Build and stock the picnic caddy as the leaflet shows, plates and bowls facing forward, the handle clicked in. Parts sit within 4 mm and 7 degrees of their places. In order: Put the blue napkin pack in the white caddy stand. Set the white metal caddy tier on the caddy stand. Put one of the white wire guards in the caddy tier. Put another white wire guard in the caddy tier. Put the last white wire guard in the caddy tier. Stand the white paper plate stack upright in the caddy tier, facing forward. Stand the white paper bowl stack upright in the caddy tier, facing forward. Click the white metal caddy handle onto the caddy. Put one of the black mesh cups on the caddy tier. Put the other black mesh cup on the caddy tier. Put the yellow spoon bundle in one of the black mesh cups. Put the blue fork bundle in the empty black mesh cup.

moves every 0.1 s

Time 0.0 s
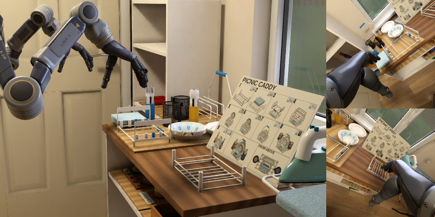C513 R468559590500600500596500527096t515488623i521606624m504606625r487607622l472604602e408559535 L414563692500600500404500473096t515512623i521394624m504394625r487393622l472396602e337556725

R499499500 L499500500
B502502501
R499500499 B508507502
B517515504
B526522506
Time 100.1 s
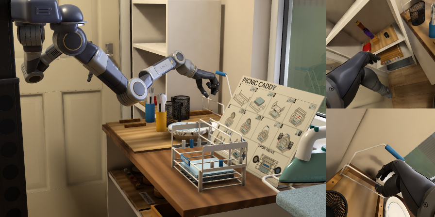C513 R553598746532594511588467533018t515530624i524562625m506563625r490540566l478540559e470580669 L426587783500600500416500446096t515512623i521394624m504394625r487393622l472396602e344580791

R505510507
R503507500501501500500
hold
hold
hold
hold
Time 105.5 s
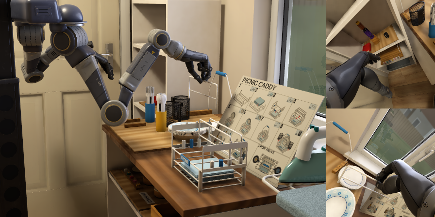C513 R536567664533594512588465532000t515538624i524552626m506554625r490543556l478542551e457593633 L426587783500600500416500446096t515512623i521394624m504394625r487393622l472396602e344580791

R497477450
R496479449
R496482448
R496485448
R495488448
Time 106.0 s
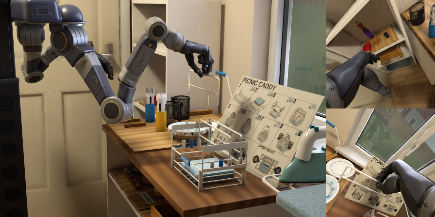C513 R533557636533594512588465532000t515538624i524552626m506554625r490543556l478542551e460587622 L426587783500600500416500446096t515512623i521394624m504394625r487393622l472396602e344580791

R494493446
R493498446e493493478
R492502446499501500500
R491507447
R490510448
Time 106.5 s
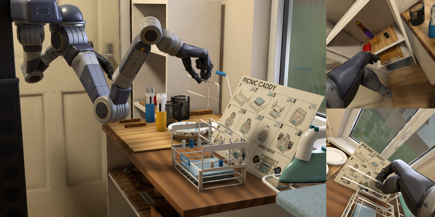C513 R529559607532594512588466532000t515538624i524552626m506554625r490543556l478542551e456584612 L426587783500600500416500446096t515512623i521394624m504394625r487393622l472396602e344580791

R490514449
R490517450
R490521454
R491526459
R493531471
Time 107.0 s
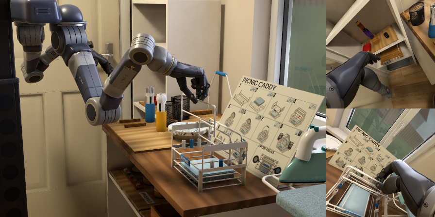C513 R524571582533594512588465532000t515538624i524552626m506554625r490543556l478542551e450584606 L427587783500600500416500446096t515512623i521394624m504394625r487393622l472396602e344580791

R496533487
R499528498
R499519501
R499510501
hold
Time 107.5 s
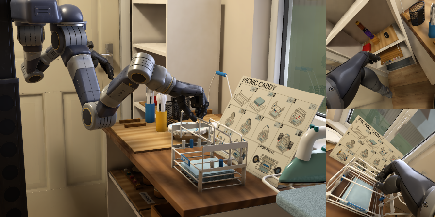C513 R523582581533594512588465532000t515538624i524552626m506554625r490543556l478542551e446589610 L427587783500600500416500446096t515512623i521394624m504394625r487393622l472396602e344580791

hold
R498499501
hold
R499499500
R499500500501501500500
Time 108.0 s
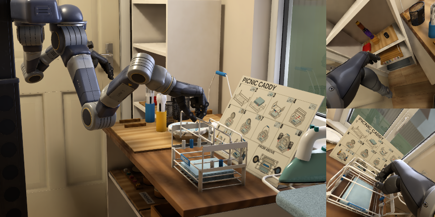C513 R523582581533594511588466531000t515538624i524552626m506554625r490543556l478542551e446589610 L427587783500600500416500446096t515512623i521394624m504394625r487393622l472396602e344580791

R500503500501503500500
R500505501502504499500
R500505501502504499500
R499503500501503499500
hold
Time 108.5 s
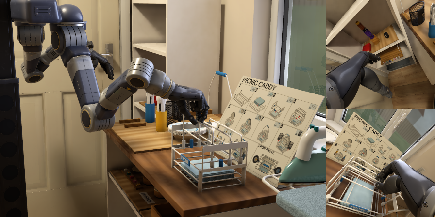C513 R524585581534593512590464525000t515538624i524552626m506554625r490543556l478542551e445591612 L427587783500600500416500446096t515512623i521394624m504394625r487393622l472396602e344580791

hold
hold
hold
hold
R498499501
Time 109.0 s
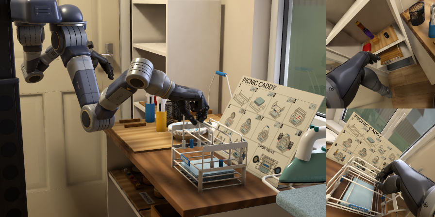C513 R524585581534593512590464525000t515538624i524552626m506554625r490543556l478542551e444591613 L427587783500600500416500446096t515512623i521394624m504394625r487393622l472396602e344580791

Rt501511496m500495497
hold
R499498501
hold
R499499500
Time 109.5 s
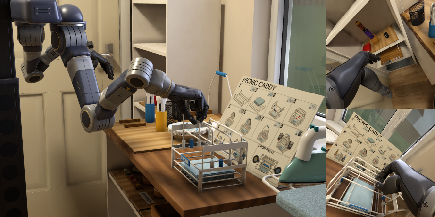C513 R524585581534593512590464525000t515538624i524552626m507554625r490543556l478542551e444591613 L427587783500600500416500446096t515512623i521394624m504394625r487393622l472396602e344580791

R499498500
R499498499501500500500
R499499499502499501500
hold
hold
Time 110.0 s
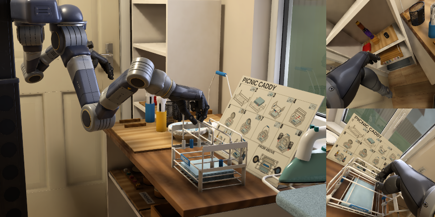C513 R524585581533593514590464525000t514538624i524552626m507554625r490543556l478542551e445590612 L427587783500600500416500446096t515512623i521394624m504394625r487393622l472396602e344580791

R499500500
hold
hold
R500500500t503512496m499495498
R500501500501501500500
R500502500
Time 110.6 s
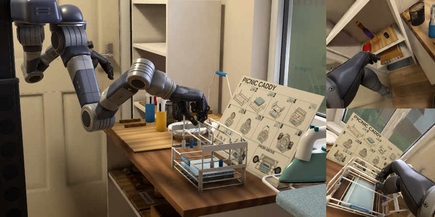C513 R524586581533593514590464524000t515538624i524552626m506554625r490543556l478542551e445591612 L427587783500600500416500446096t515512623i521394624m504394625r487393622l472396602e344580791

R500502500
R500501501
R499500501
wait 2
R499498499501500500500
R499497498502500501500
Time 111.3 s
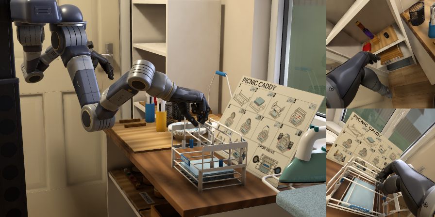C513 R525586581533593515590464524000t515538624i524552626m506554625r490543556l478542551e445591612 L427587783500600500416500446096t515512623i521394624m504394625r487393622l472396602e344580791

hold
hold
hold
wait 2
R499499500500499500500
R498499500500498500500
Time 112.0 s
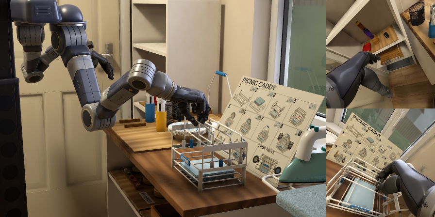C513 R525586581532593516590465524000t515538624i524552626m506554625r490543556l478542551e445590612 L427587783500600500416500446096t515512623i521394624m504394625r487393622l472396602e344580791

hold
hold
R498499500499500499500
R499500501
R499500501499501499500
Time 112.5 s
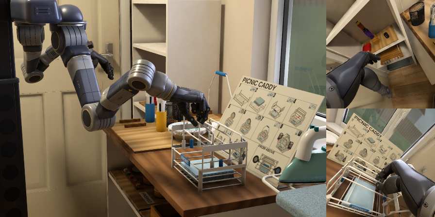C513 R524586581533593516590464525000t515538624i524552626m506554625r490543556l478542551e445590612 L427587783500600500416500446096t515512623i521394624m504394625r487393622l472396602e344580791

R499500501
hold
hold
R499498499
R499497499501500501500
R499498499502500501500
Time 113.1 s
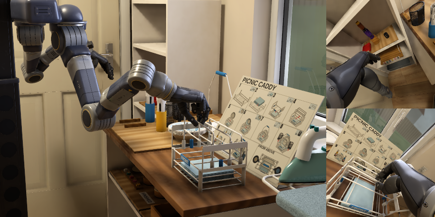C513 R525586581533593515590464525000t515538624i524552626m506554625r490543556l478542551e445590612 L427587783500600500416500446096t515512623i521394624m504394625r487393622l472396602e344580791

hold
hold
hold
Rt501512496m500496498
R498498499499499500500
hold
